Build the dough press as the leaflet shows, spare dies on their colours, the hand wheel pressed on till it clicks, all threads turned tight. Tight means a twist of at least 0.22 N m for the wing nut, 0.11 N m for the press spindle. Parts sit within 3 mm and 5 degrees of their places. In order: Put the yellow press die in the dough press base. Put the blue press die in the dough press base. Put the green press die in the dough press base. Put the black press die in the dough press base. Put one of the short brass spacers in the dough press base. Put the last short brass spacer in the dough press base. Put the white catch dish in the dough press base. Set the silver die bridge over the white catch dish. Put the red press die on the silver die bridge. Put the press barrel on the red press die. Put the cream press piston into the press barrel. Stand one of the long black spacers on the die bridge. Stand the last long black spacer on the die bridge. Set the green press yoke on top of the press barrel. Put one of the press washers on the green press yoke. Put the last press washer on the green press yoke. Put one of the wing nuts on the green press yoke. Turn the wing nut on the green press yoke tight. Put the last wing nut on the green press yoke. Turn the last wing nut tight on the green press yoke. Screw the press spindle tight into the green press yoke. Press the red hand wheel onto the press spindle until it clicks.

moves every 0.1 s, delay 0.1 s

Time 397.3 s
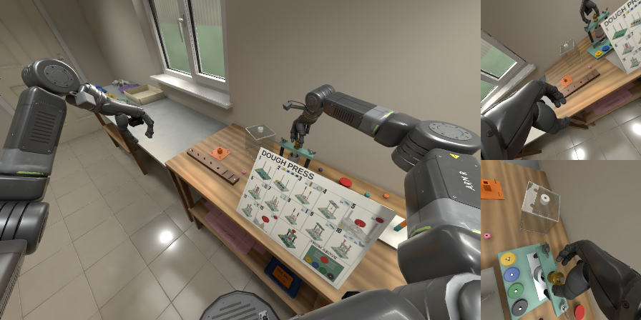C543 R564606395500597474500526597048t510511624i524574625m506574626r490540566l479539559e601552313 L421575358500600500436500423027t515474625i524432625m506432625r490460566l479461559e397571279 E485542

R495498514t507509500
R504499513t502510500
R511499508t499508500
R515499502t496506499
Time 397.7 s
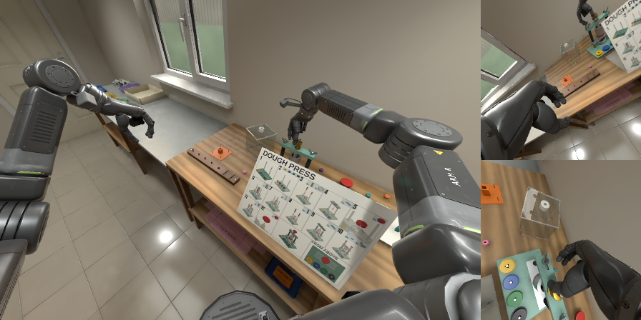C543 R563606400500597474501526597041t522518625i524574625m506574626r490540566l479539559e596552316 L422575358500600500436500423027t515474625i524432625m506432625r490460566l479461559e398571279 E485542

R517499495t494504499
R516499490t492500500
R514500485t490495501
R511500482t491489502
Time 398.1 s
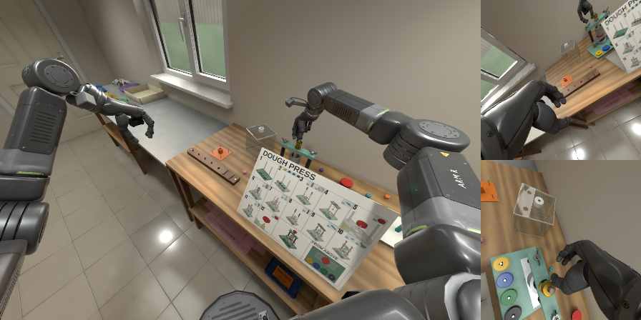C543 R569606399500597474501526597028t518531623i524574625m506574626r490540566l479539559e598553314 L422575358500600500436500423027t515474625i524432625m506432625r490460566l479461559e397571278 E485542

R502499481t495487502
R493498484t499493501
R486498489t502498500
R484499493500499500500t503501500
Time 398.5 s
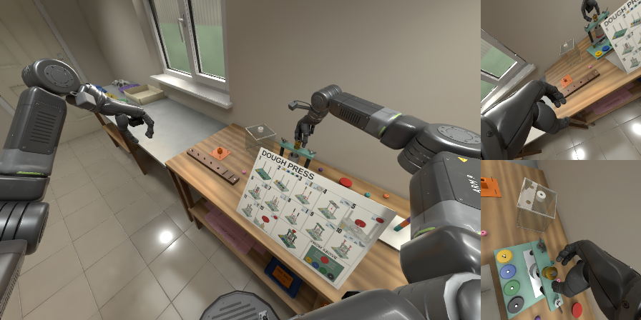C543 R569606393500597474501526597041t512518625i524574625m506574626r490540566l479539559e604553311 L421575358500600500436500423027t515474625i524432625m506432625r490460566l479461559e397571279 E485542

R488499496501494501500
R495498496502488501500
R500497496503484502500
R500497497504482503500e506500496
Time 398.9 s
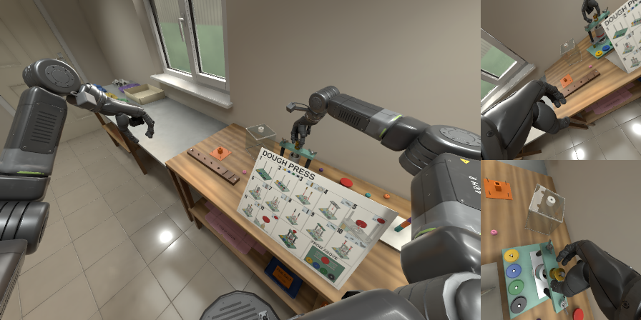C543 R566606391502597476490524597040t514519625i524574625m506574626r490540566l479539559e605553310 L422575358500600500436500423027t515474625i524432625m506432625r490460566l479461559e397571279 E485542

R500497497504481503500
R499497497503481503500
R498497497503481502500
R499497497503481502500
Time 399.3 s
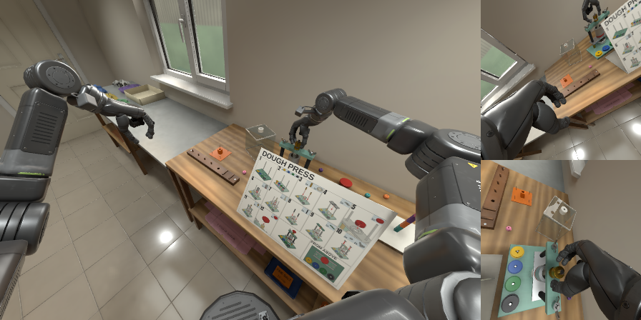C543 R565606391503598481464519591040t514519625i524574625m506574626r490540566l479539559e607554308 L421576358500600500436500423027t515474625i524432625m506432625r490460566l479461559e397572279 E485542

R500497497504481503500
R500497497504481503500
R499497497504481503500
R499497497503481502500
